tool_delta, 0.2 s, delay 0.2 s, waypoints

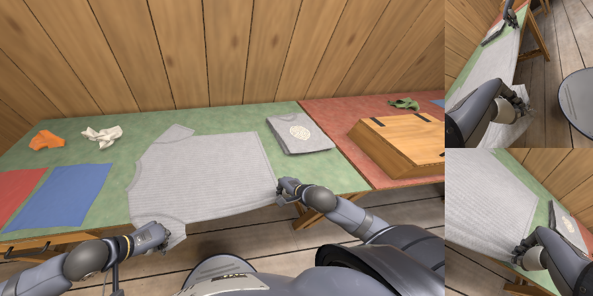R 244 599 272, 0 100 0, -14 0 99, 0, tips 15 38 126, 22 51 126, 3 52 126, -12 47 122, -28 49 109. L -205 599 91, 0 100 0, -77 0 -64, 0, tips 14 -38 125, 20 -52 126, 4 -52 126, -12 -47 122, -28 -49 109. Base. Head -12 48. Camera 1427, 0 74 67, 100 0 0

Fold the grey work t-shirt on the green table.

R500501498t505539480i497479490m501489494r500500500l500500500 L495498494500500499500t505463481i499522490m501510495l500500500 B500500500
